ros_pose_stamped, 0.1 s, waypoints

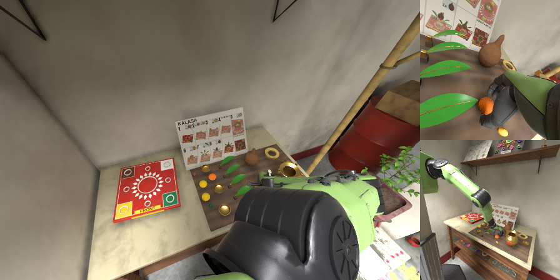R 185 -571 800, 0 0 -100, 38 -93 0, 51, tips 15 14 124, 24 80 125, 6 80 125, -10 40 66. Base. Head -50 45. Camera 102 -63 1591, 46 -54 -71, -77 -64 0
pose: {position: {x: 0.1853, y: -0.5713, z: 0.8002}, orientation: {x: 0.981, y: 0.192, z: 0.000, w: 0.000}}
gripper: {position: 0.0512}
thumb: {thumb_x: 0.0152, thumb_y: 0.0137, thumb_z: 0.1243}
index: {index_x: 0.0235, index_y: 0.0802, index_z: 0.1253}
middle: {middle_x: 0.0060, middle_y: 0.0797, middle_z: 0.1254}
ring: {ring_x: -0.0100, ring_y: 0.0403, ring_z: 0.0663}
base: {forward: 0.0000, left: 0.0000, turn_left: 0.000}
head: {pan: -0.872, tilt: 0.784}

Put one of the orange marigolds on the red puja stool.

pose: {position: {x: 0.1853, y: -0.5713, z: 0.7922}, orientation: {x: 0.981, y: 0.192, z: 0.000, w: 0.002}}
gripper: {position: 0.0398}
thumb: {thumb_x: 0.0152, thumb_y: 0.0195, thumb_z: 0.1243}
index: {index_x: 0.0235, index_y: 0.0733, index_z: 0.1253}
middle: {middle_x: 0.0060, middle_y: 0.0728, middle_z: 0.1254}
ring: {ring_x: -0.0100, ring_y: 0.0403, ring_z: 0.0666}
head: {pan: -0.867, tilt: 0.785}
